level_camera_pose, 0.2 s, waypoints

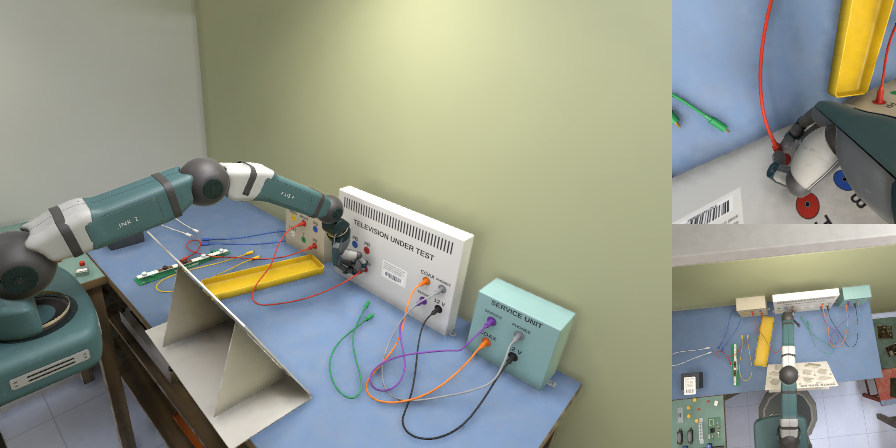R 112 654 1064, 82 58 0, -51 72 47, 1, tips 20 34 107, 19 54 107, 7 45 62. Base. Camera 720, 2 43 90, 100 -5 0
R528664516582558500449572547001t500500500i500500500m500500500 B500500500

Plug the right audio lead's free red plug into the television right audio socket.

R529663517582557500449573546000t500519490i504484490
